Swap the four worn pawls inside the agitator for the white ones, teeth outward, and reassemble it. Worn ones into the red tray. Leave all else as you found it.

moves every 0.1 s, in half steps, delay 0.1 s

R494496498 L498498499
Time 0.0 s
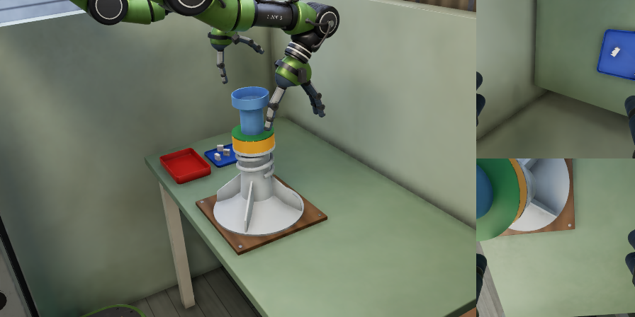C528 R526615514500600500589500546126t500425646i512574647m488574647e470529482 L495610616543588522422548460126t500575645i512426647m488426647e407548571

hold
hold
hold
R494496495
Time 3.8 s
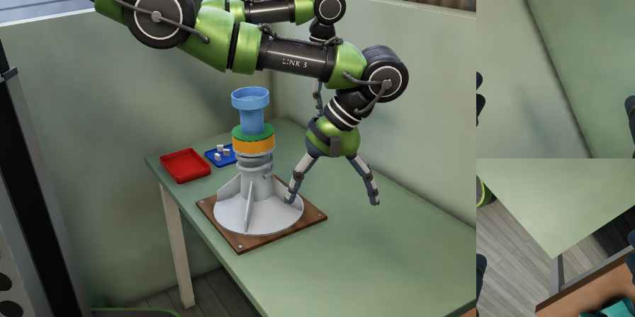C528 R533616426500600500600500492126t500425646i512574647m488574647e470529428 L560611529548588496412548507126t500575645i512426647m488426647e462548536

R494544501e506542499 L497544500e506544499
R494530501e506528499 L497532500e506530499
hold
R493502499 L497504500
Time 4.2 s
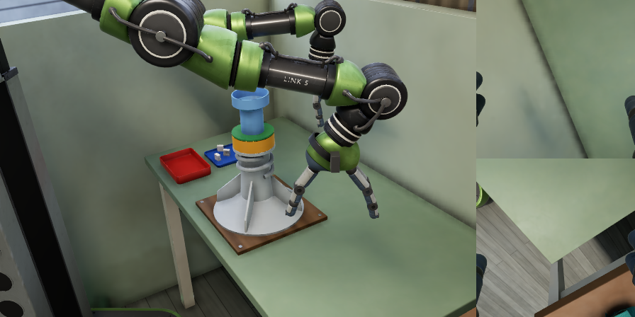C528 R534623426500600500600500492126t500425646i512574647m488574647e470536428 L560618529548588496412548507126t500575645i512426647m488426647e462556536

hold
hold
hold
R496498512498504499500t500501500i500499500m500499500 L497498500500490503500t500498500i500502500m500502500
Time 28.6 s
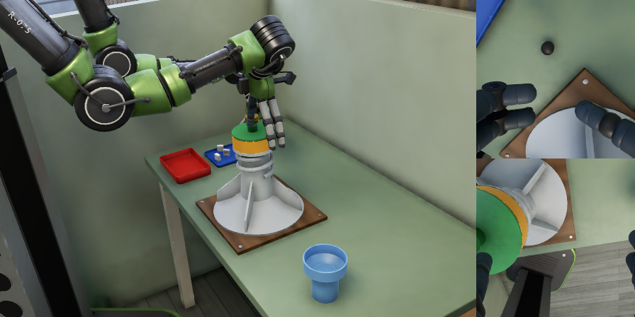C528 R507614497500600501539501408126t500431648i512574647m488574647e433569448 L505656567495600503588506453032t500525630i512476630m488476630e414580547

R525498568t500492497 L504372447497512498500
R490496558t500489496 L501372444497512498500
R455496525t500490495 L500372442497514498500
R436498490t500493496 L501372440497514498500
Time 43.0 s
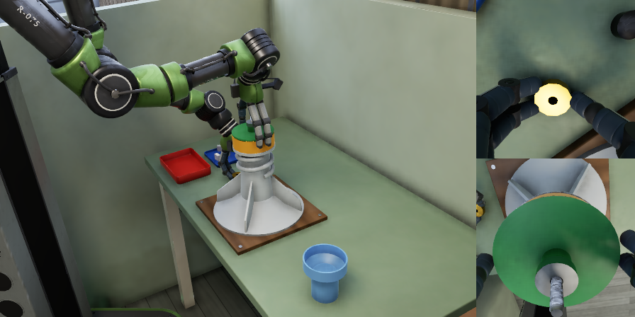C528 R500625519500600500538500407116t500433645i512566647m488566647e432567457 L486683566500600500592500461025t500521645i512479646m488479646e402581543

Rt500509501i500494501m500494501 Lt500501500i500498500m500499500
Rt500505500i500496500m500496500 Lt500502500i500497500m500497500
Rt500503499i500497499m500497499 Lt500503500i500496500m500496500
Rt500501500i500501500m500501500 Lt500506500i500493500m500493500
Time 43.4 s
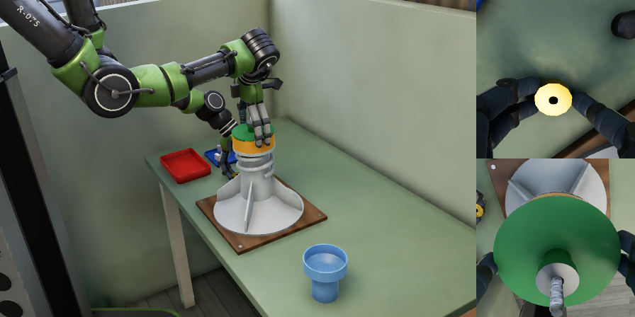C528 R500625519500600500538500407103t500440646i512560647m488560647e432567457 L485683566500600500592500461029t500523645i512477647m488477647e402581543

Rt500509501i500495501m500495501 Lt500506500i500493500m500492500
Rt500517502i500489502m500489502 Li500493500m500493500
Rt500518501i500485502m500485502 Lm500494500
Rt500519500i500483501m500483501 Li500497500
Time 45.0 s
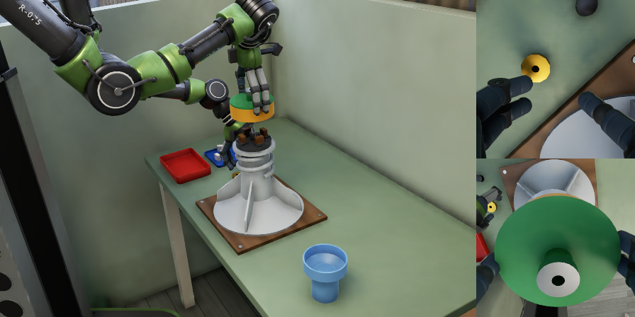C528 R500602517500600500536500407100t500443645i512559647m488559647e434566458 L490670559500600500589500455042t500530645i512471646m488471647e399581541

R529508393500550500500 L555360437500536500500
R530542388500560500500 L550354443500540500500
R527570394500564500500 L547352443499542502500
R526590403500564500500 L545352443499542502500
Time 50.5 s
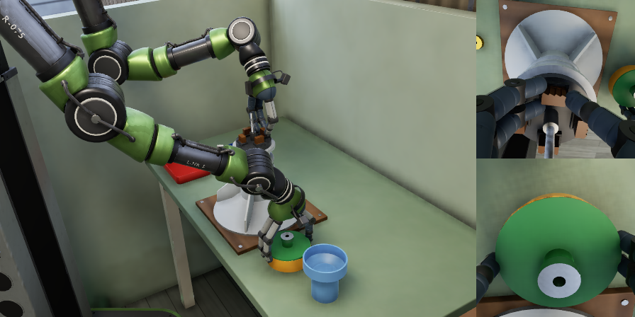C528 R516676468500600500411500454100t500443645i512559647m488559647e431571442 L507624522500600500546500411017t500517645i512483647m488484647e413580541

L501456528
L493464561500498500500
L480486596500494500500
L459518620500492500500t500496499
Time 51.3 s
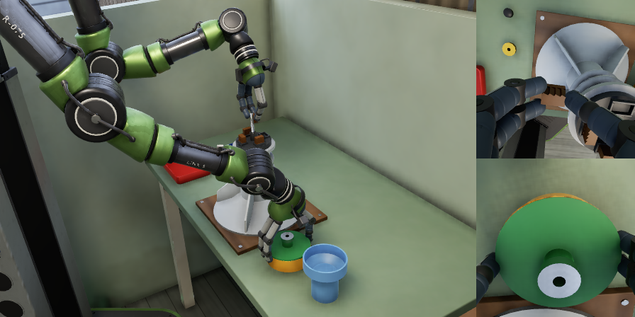C528 R516676468500600500411500454100t500443645i512559647m488559647e431571442 L500624544500600499551499414016t500516645i512483647m488484647e406581543

L396600583502490501500
L395604578502490501500
L394604577501492498500m500503499
L394602577501492498500
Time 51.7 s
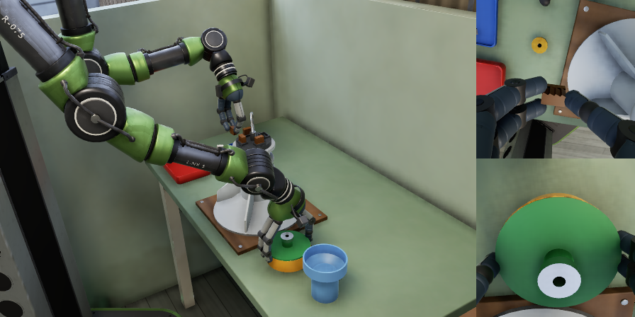C528 R516676468500600500411500454100t500443645i512559647m488559647e431571442 L484640558500600499556500417015t500516645i512484647m488485646e395581540

L394600579501492498500
L394598582502492501500
L393596587
L399588586502496501500
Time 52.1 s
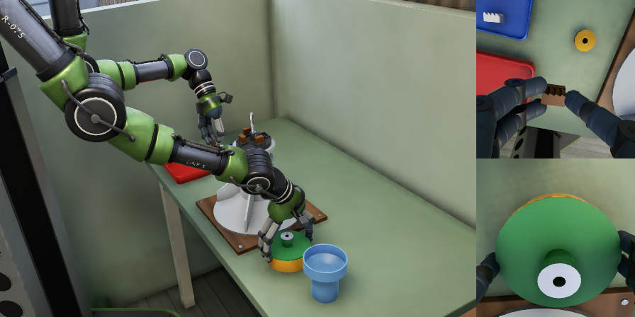C528 R516676468500600500411500454100t500443645i512559647m488559647e431571442 L468656571501600499559499420015t500516645i512484647m488485646e390580534

L407576585502496501500
L428568568
L454566542
L477562520
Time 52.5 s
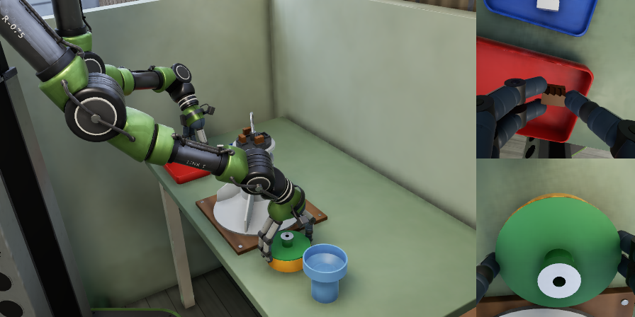C528 R516676468500600500411500454100t500443645i512559647m488559647e431571442 L453669584500600499561499421015t500516645i512484647m488485646e394581534

L489556507
L498542503
hold
hold
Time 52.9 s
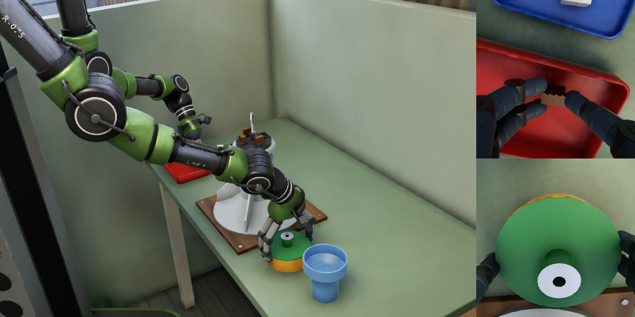C528 R516676468500600500411500454100t500443645i512559647m488559647e431571442 L450678586500600500561500421015t500516645i512484647m488485646e397581538

hold
hold
hold
Lt500498499i500502499m500501499
Lt500501500i500501500m500501500
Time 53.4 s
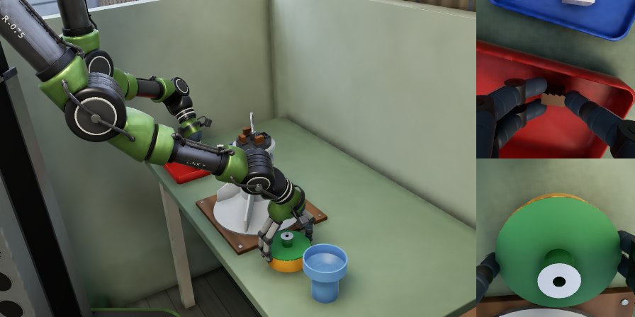C528 R516676468500600500411500454100t500443645i512559647m488559647e431571442 L450680587500600500562500421015t500516645i512483647m488485646e397581539

Lt500502500i500498500m500498500
Lt500503500i500497500m500497500
Lt500504500i500496500m500495500
Lt500504500i500495500m500495500
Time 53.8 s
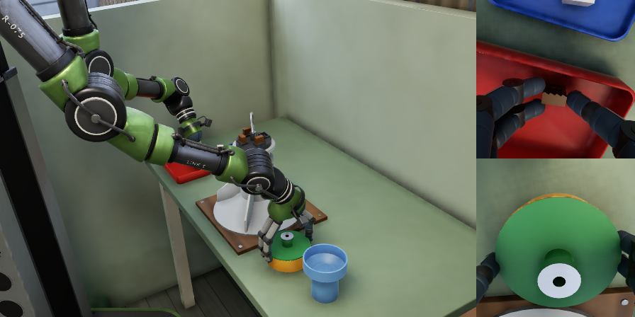C528 R516676468500600500411500454100t500443645i512559647m488559647e431571442 L450680587500600500562500421020t500519645i512481647m488483646e397581539

Lt500503500i500497500
hold
Rt500519501i500485501m500485501 L498492499
L498478499
L506460505
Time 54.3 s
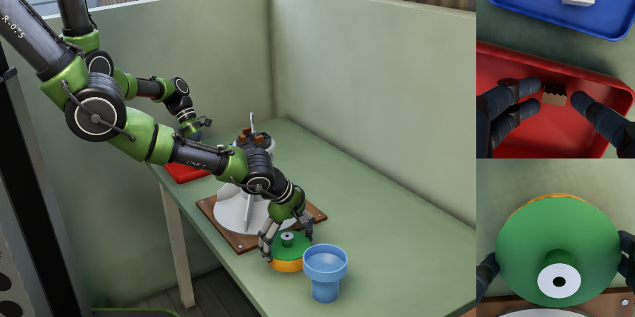C528 R516676468500600500411500454100t500443645i512559647m488559647e431571442 L450680587500600500562500421027t500523645i512478647m488479646e397581539

L522446515
L541440525500502500500
L557440535500504500500
L565464541
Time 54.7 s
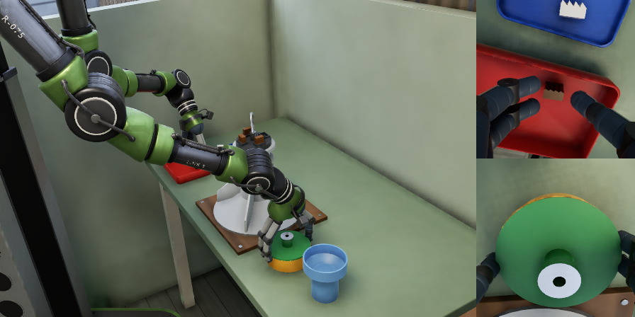C528 R516676468500600500411500454100t500443645i512560647m488560647e431571442 L453673588500600500561500421028t500523645i512478647m488478646e397581538

L569500545500504500500
L565528541
L554534535
L537526524501502498500
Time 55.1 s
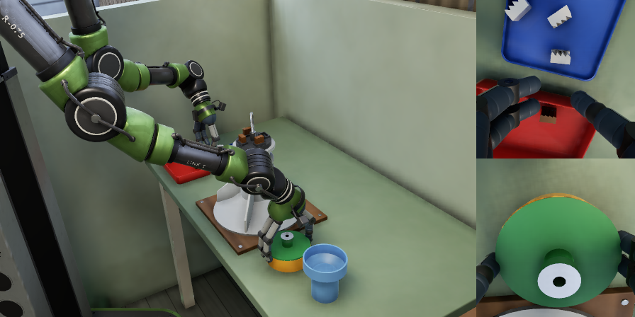C528 R516676468500600500411500454100t500443645i512560647m488560647e431571442 L464670595499600500560500420028t500523645i512478647m488478646e404581547

hold
hold
hold
hold
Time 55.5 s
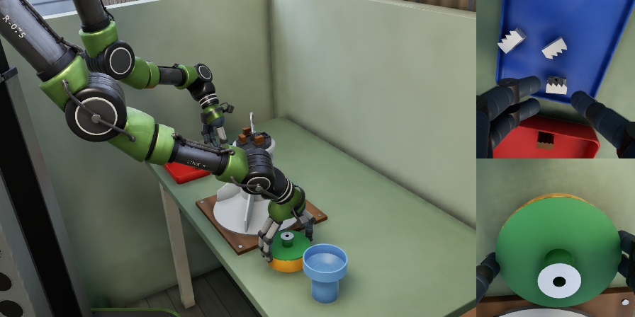C528 R516676468500600500411500454100t500443645i512560647m488560647e431571442 L468674598500600500559500419028t500523645i512478647m488478646e408580553

hold
hold
L500510497
L499522494
L499530494
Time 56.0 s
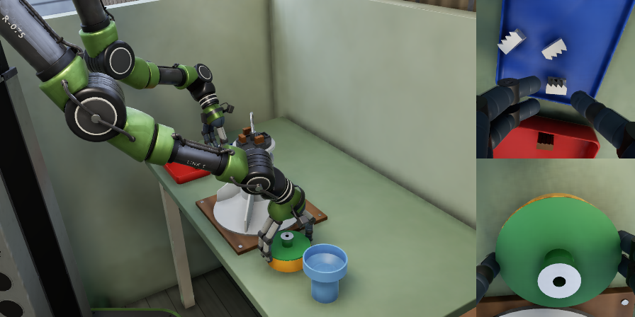C528 R516676468500600500411500454100t500443645i512560647m488560647e431571442 L469674598500600500559500419028t500523645i512478647m488478646e408580553

L498532496
L497524498
hold
hold
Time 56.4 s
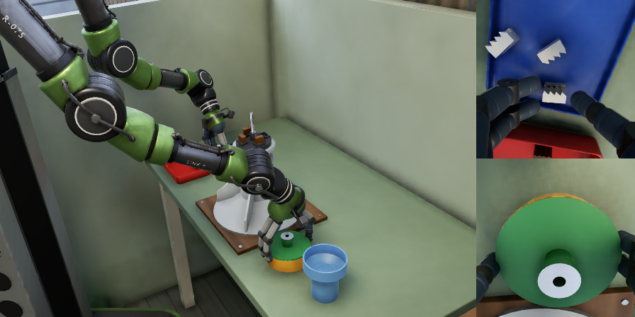C528 R516676468500600500411500454100t500443645i512560647m488560647e431571442 L469679598500600500559500419028t500523645i512478647m488478646e410580555

hold
hold
Lt500496500i500505500m500504500
Lt500495500i500506500
Lt500495500m500504500
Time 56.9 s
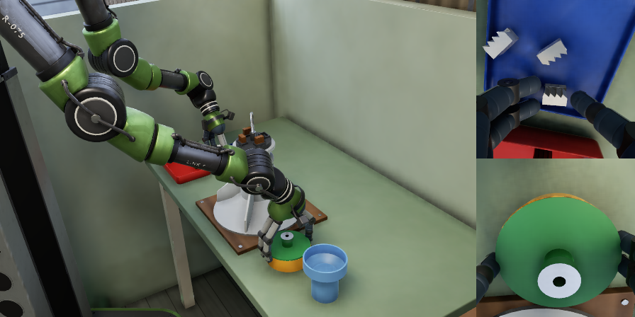C528 R516676468500600500411500454100t500443645i512560647m488560647e431571442 L469680598500600500559500419026t500522645i512479647m488479646e410579555

Lt500495500i500505500m500504500
Lt500499500i500502500m500501500
Lt500496498i500504498m500503499
L498496499t500496498
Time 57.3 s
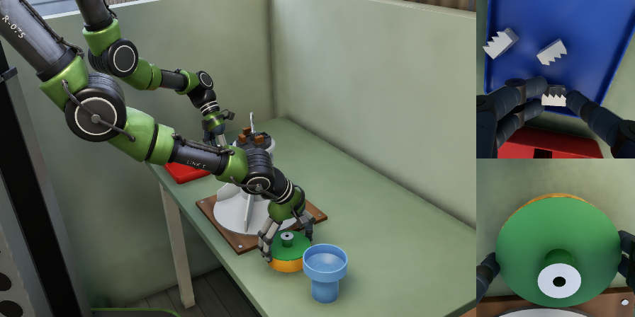C528 R516676468500600500411500454100t500443645i512560647m488560647e431571442 L469680598500600500559500419017t500517646i512484647m488483647e410579555

L498486499t500495498i500504498m500504499
L501472496
L508456483498500499500i500502500m500505499
L517442465497502500500
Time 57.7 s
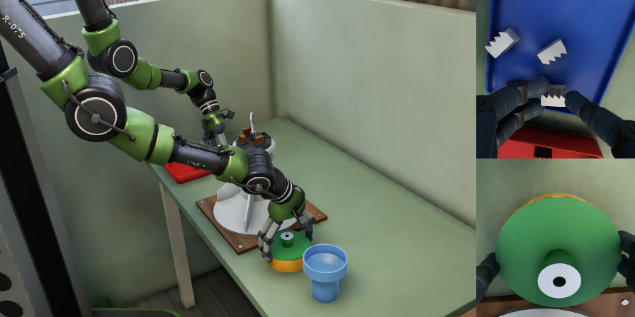C528 R516676468500600500411500454100t500443645i512560647m488560647e431571442 L469678598500600500559500419015t500516645i512486646m488483646e410580554

L533430439
L546420416496502502500
L557412402495504503500
L563406397493504502500
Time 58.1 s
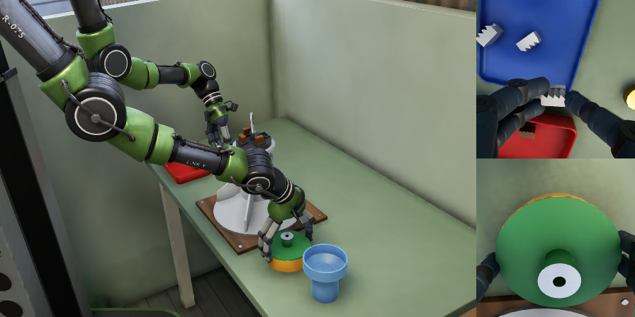C528 R516676468500600500411500454100t500443645i512560647m488560647e431571442 L473669590499600499558500419015t500516645i512486646m488483647e406581549

L566400397492506504500
L566398400489506504500
L566394404489506504500
L566392407489506504500
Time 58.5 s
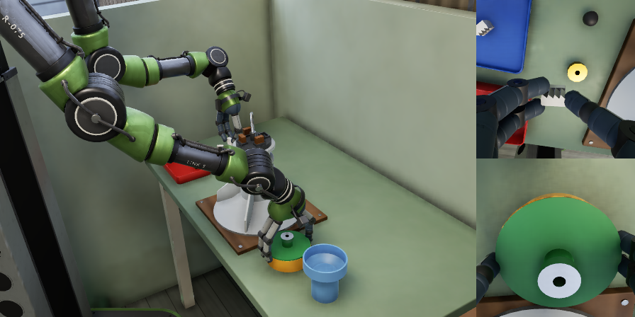C528 R516676468500600500411500454100t500443645i512560647m488560647e431571442 L484654575497600496556498417015t500516645i512486646m488483647e404581545

L566390407488506506500
L566390407488508506500
L566392404487508507500
L562396399487508507500
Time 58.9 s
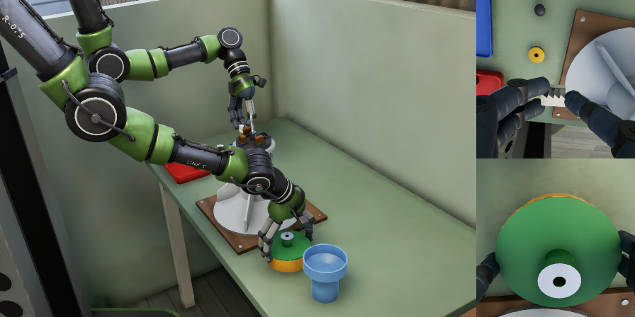C528 R516676468500600500411500454100t500443645i512560647m488560647e431571442 L494637560494599490553495416015t500516645i512486646m488483647e409581546

L558404391487508507500
L552414383487508507500
L541436374487508507500
L528460371488508506500
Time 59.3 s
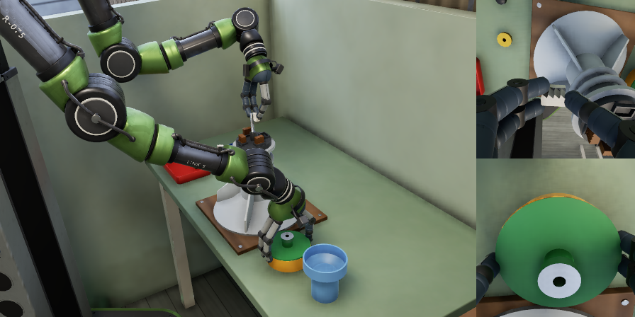C528 R516676468500600500411500454100t500443645i512560647m488560647e431571442 L504622544489598484550492414015t500516645i512486646m488483647e418579546

L514486392
L504506417493504502500
L498518450
L497524475
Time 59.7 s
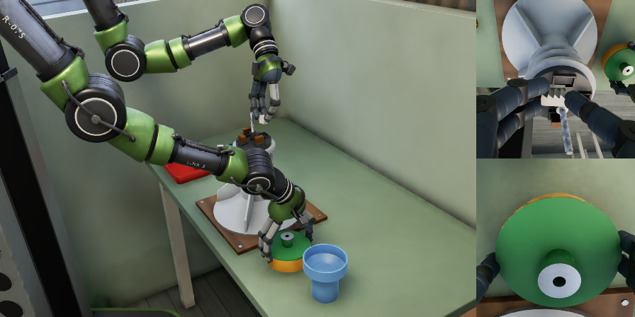C528 R516676468500600500411500454100t500443645i512560647m488560647e431571442 L508618526486597480547489412015t500516645i512486646m488483647e422578544

L496520492
Lm500506498
hold
hold
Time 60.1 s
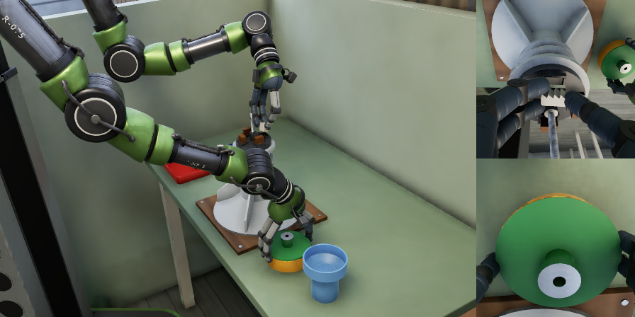C528 R516676468500600500411500454100t500443645i512560647m488560647e431571442 L508621523485597479547488412015t500516645i512486646m488483647e422578543

hold
Lt500498500i500500501m500504498
L498502499502508501500
L500508497506514502500
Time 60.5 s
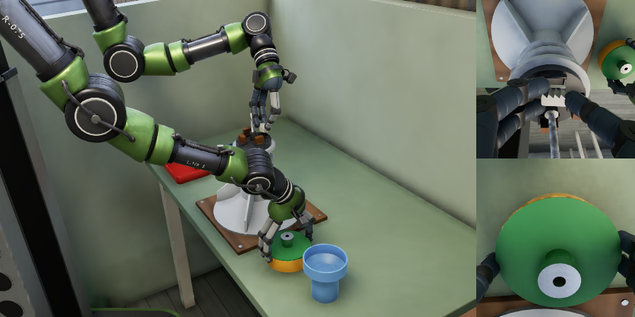C528 R516676468500600500411500454100t500443645i512560647m488560647e431571442 L508621523485597479547488412015t500517645i512486647m488483646e422578543

L500510497506514502500i500500499
L500508497
L497506500502504501500
L498502503
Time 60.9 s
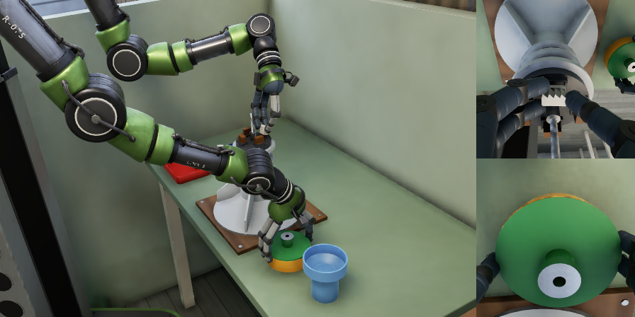C528 R516676468500600500411500454100t500443645i512560647m488560647e431571442 L508623523483597482541491409015t500517645i512486646m488484646e424578543

L498502503507500495500
L496504499515500491500
L494504495522500485500
L492504491526500483500
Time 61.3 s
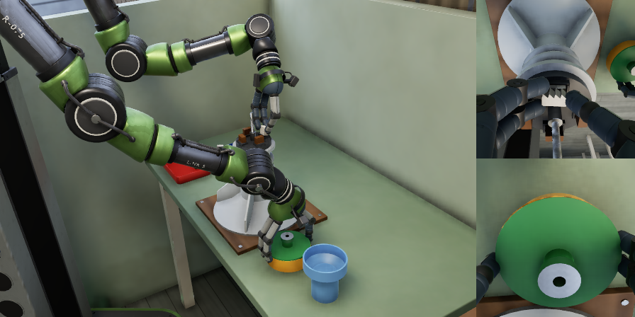C528 R516676468500600500411500454100t500443645i512560647m488560647e431571442 L508624523485598486541493409015t500517645i512486646m488484646e423578543

L492504491528500481500
L492504491525500481500
L495502493518500486500
hold
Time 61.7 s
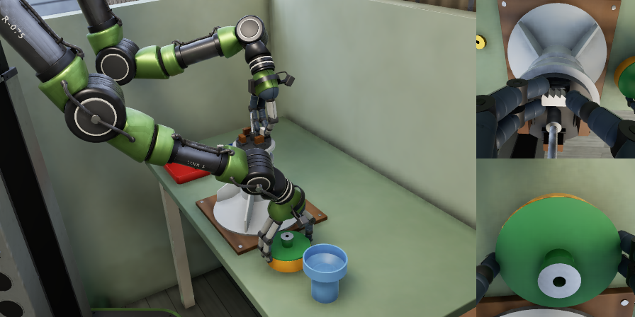C528 R516676468500600500411500454100t500443645i512560647m488560647e431571442 L507625522495600500540502409015t500517645i512486646m488484646e418579541

L497500498
hold
hold
Lm500503499
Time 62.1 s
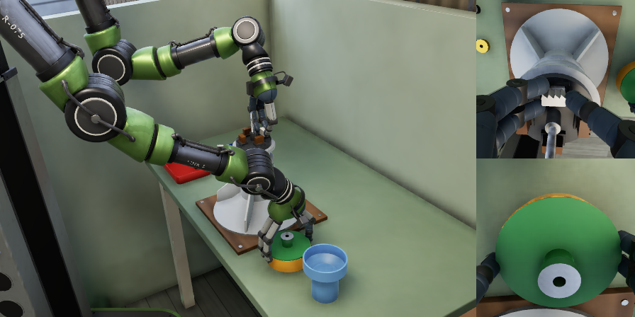C528 R516676468500600500411500454100t500443645i512560647m488560647e431571442 L507625522497600503540504409015t500517645i512486646m488483646e416580541

Lt500499500m500501500
Lt500501500i500499500m500499500
Lt500502500i500498500m500498500
Lt500504500i500496500m500497500
Lt500505500i500495500m500496500
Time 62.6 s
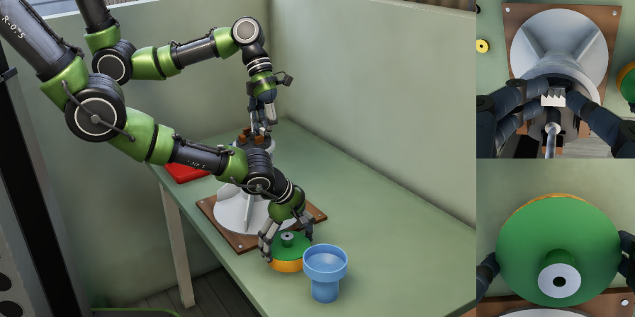C528 R516676468500600500411500454100t500443645i512560647m488560647e431571442 L507625522497600503541504409017t500518646i512485646m488482646e416580541

hold
Li500497500m500499500
Li500498500
L498488499i500498500
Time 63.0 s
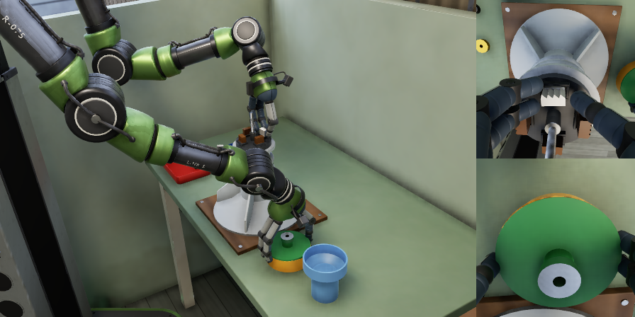C528 R516676468500600500411500454100t500443645i512560647m488560647e431571442 L507625522497600503541504409026t500523646i512480646m488478646e416580541

L498476499m500499500
L491460495
L479452491500498500500
L451460479498496499500
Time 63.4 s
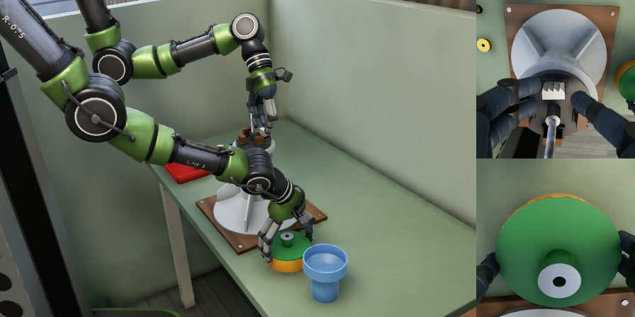C528 R516676468500600500411500454100t500443645i512560647m488560647e431571442 L507621522497600503541504409028t500523646i512478646m488478646e416580541

L422478466497494498500
L407492457497494498500
L413496455495494496500
L446502468495494496500
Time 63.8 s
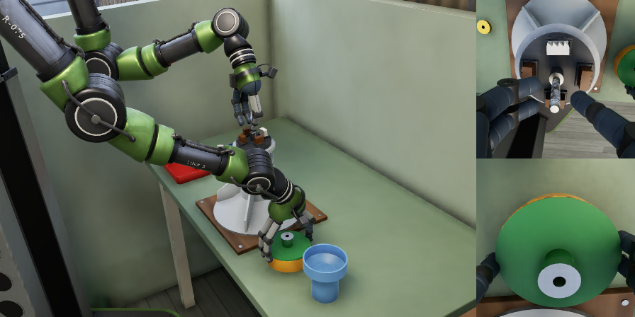C528 R516676468500600500411500454100t500443645i512560647m488560647e431571442 L496618517498600502543503410028t500523646i512478646m488478646e407581541

L481512488497494498500
L503524502
L508532506
L503532505498498499500
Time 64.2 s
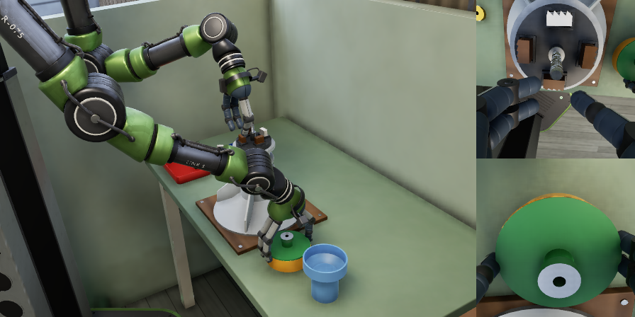C528 R516676468500600500411500454100t500443645i512560647m488560647e431571442 L493620514500600500546501411028t500523646i512478646m488478646e401581541

L499530502
L497520500
L496512499
hold
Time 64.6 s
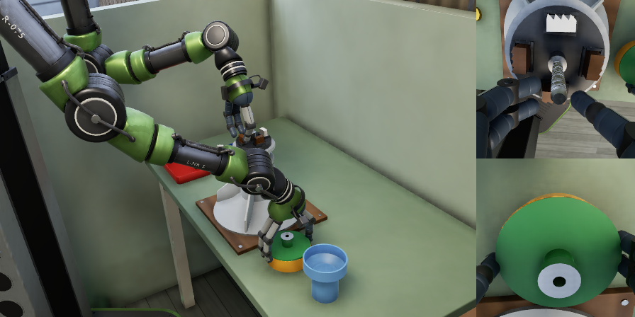C528 R516676468500600500411500454100t500443645i512560647m488560647e431571442 L493624515500600500546500411028t500523646i512478646m488478646e400581541

hold
hold
hold
Lt500496500i500502500m500503500
Lt500495500i500504500m500504500
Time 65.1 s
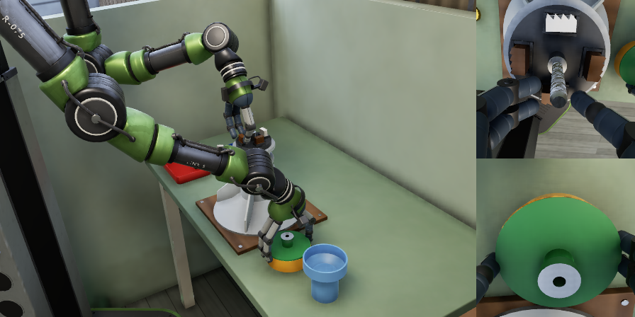C528 R516676468500600500411500454100t500443645i512560647m488560647e431571442 L493625515500600500546500411028t500523646i512478646m488478646e400581541

Lt500495500m500504500
Lt500495500i500504500m500504500
Li500504500m500504500
Lt500499500i500501500m500504500
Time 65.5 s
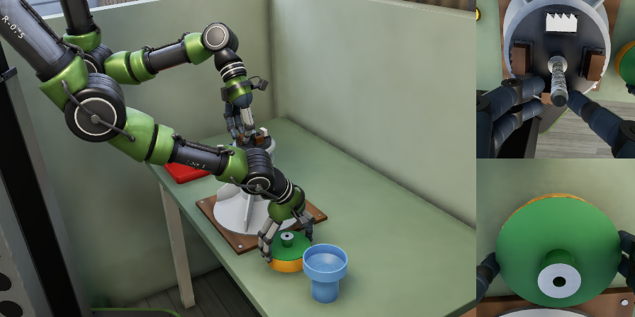C528 R516676468500600500411500454100t500443645i512560647m488560647e431571442 L493625515500600500546500411019t500517646i512482646m488482646e399581541

Lt500497498i500502499m500501499
Lt500495498i500503499m500501499
Li500502499
L497486500t500497499i500503499
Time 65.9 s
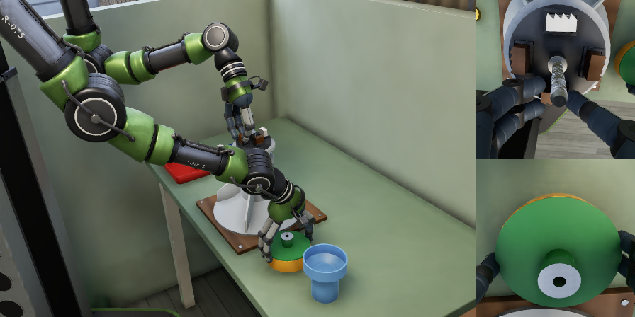C528 R516676468500600500411500454100t500443645i512560647m488560647e431571442 L493625515500600500546500411016t500516645i512482646m488483646e400581541

L497472500
L487460510500504500500i500504499
L474458523500506500500m500502499
L454480552500514500500
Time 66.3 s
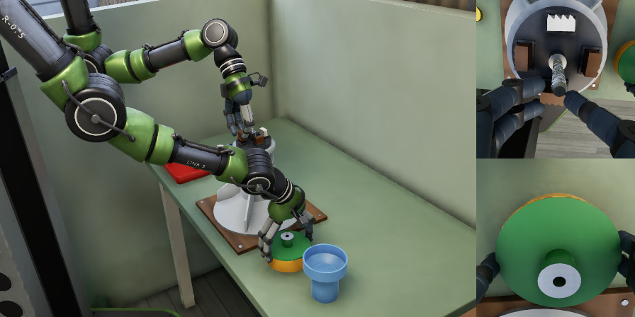C528 R516676468500600500411500454100t500443645i512560647m488560647e431571442 L493622515500600500546500411016t500516645i512482646m488483646e400581541

L436510577500520500500t500497499m500502500
L428546598502526501500
L426572607502526501500
L426588607500524500500
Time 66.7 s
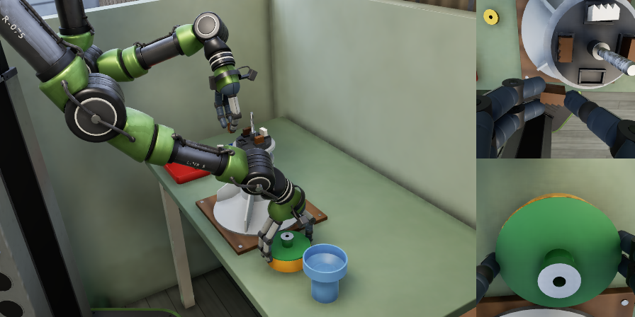C528 R516676468500600500411500454100t500443645i512560647m488560647e431571442 L485621525500600500538500407016t500516645i512482646m488483646e392581541

L427598605500520500500t500496499i500504499m500502499
L427600603500516500500i500505499
L425602601502512501500
L422600602502510501500
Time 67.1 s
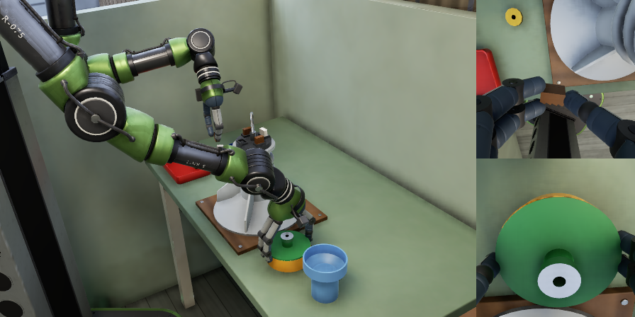C528 R516676468500600500411500454100t500443645i512560647m488560647e431571442 L473636542500600499527499404016t500515645i512482646m488484646e385580538

L421598600503508500500
L416596600
L412592601503504500500
L409590602502504501500
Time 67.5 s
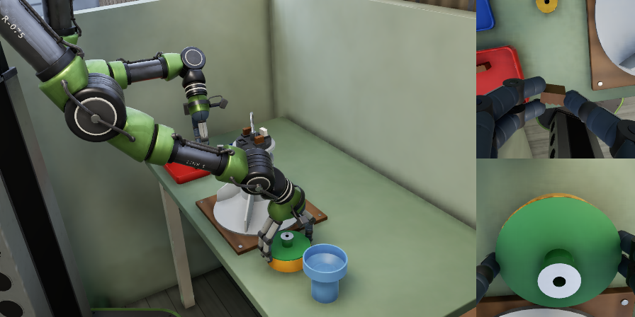C528 R516676468500600500411500454100t500443645i512560647m488560647e431571442 L461652558500600499522499402015t500516645i512482647m488484646e384580533

L407584602
L413576594
L424566583
L446564559
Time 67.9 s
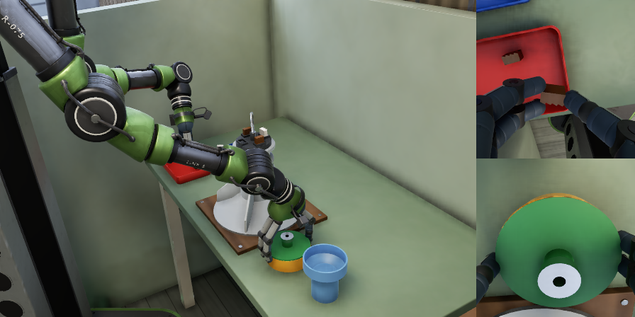C528 R516676468500600500411500454100t500443645i512560647m488560647e431571442 L447665574500600499521499402015t500516645i512482647m488484646e390580531

L468562534
L486558514
L496550505
L499534502
